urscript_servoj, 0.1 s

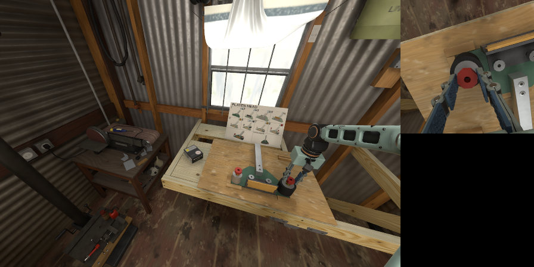R joints 27 42 41 91 -30 58 9, 572 14 127, 2 2 -100, -25 97 1, 39. Torso joints 413. Base. Camera -6 181 689, 69 43 -58, 53 -85 0
servoj([0.4719, 0.7289, 0.7208, 1.5896, -0.5298, 1.0104, 0.1541])
rq_move(184)
set_torso([0.413])
set_base([0.000, 0.000, 0.0000])

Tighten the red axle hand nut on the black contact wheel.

servoj([0.4432, 0.7176, 0.6811, 1.5848, -0.4927, 1.0019, 0.3748])
rq_move(207)
set_base([0.000, 0.000, 0.0002])
